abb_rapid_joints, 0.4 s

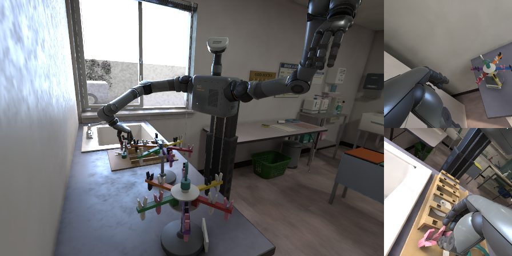R joints 58 65 -72 75 118 -93 -126, 503 -352 78, 0 0 -100, -81 59 -1, 22, tips 17 28 124, 25 66 124, 6 66 124, -13 40 67. L joints 29 100 19 74 94 -101 -5, 441 606 580, 0 0 -100, -100 0 0, 96, tips 17 13 122, 29 -106 123, 6 -107 125, -18 -107 121. Torso joints 772. Base. Camera 1104 707 535, -74 -62 -28, -65 75 6
T_ROB_R: MoveAbsJ [58.2,65.0,-72.5,75.3,118.1,-92.5,-126.5], vmax, fine, tool0;
T_ROB_R: g_MoveTo 21.6;
T_ROB_R: Set_thumb [17.1,27.9,123.7];
T_ROB_R: Set_index [25.3,66.0,124.3];
T_ROB_R: Set_middle [5.6,65.9,124.2];
T_ROB_R: Set_ring [-13.1,40.2,66.7];
T_ROB_L: MoveAbsJ [28.7,100.2,18.8,74.3,94.0,-100.9,-5.2], vmax, fine, tool0;
T_ROB_L: g_MoveTo 96.0;
T_ROB_L: Set_thumb [16.9,12.6,122.0];
T_ROB_L: Set_index [29.1,-106.0,123.5];
T_ROB_L: Set_middle [5.6,-106.9,124.6];
T_ROB_L: Set_ring [-18.0,-107.0,121.0];
Set_torso [771.7];
Set_base [0.0,0.0,0.0];

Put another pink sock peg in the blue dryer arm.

T_ROB_R: MoveAbsJ [59.3,64.7,-74.7,74.6,119.0,-91.5,-127.2], vmax, fine, tool0;
T_ROB_R: g_MoveTo 18.6;
T_ROB_R: Set_thumb [17.0,30.9,123.8];
T_ROB_R: Set_index [25.3,64.0,124.3];
T_ROB_R: Set_middle [5.6,63.9,124.2];
T_ROB_R: Set_ring [-13.3,40.3,66.0];
T_ROB_L: MoveAbsJ [29.3,100.7,17.9,74.0,94.5,-100.7,-5.2], vmax, fine, tool0;
Set_torso [770.3];
